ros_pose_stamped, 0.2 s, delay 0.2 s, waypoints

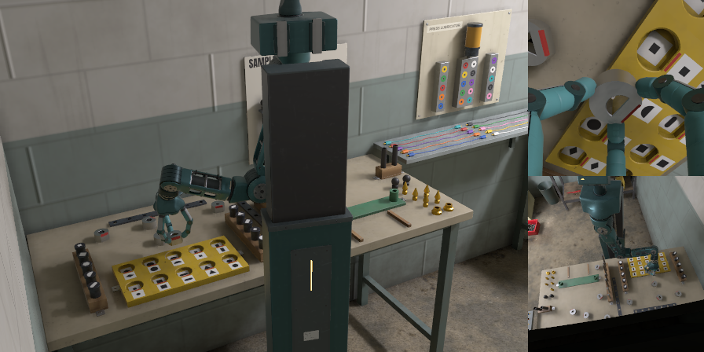R 153 364 82, 3 -5 -100, -94 -33 -1, 43, tips 0 -30 152, 25 15 152, -26 15 152. Base. Camera -1433 354 990, 89 -16 -42, -20 -98 -3
pose: {position: {x: 0.1527, y: 0.3636, z: 0.0819}, orientation: {x: 0.815, y: -0.579, z: 0.025, w: 0.011}}
gripper: {position: 0.0430}
thumb: {thumb_x: 0.0000, thumb_y: -0.0300, thumb_z: 0.1523}
index: {index_x: 0.0255, index_y: 0.0147, index_z: 0.1520}
middle: {middle_x: -0.0260, middle_y: 0.0150, middle_z: 0.1522}
base: {forward: 0.0000, left: 0.0000, turn_left: 0.000}

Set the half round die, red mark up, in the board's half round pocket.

pose: {position: {x: 0.1263, y: 0.3777, z: 0.0587}, orientation: {x: 0.830, y: -0.557, z: 0.004, w: 0.005}}
gripper: {position: 0.0287}
thumb: {thumb_x: 0.0000, thumb_y: -0.0030, thumb_z: 0.1396}
index: {index_x: -0.0036, index_y: -0.0033, index_z: 0.1350}
middle: {middle_x: 0.0049, middle_y: -0.0049, middle_z: 0.1333}
base: {forward: -0.0001, left: 0.0000, turn_left: -0.001}
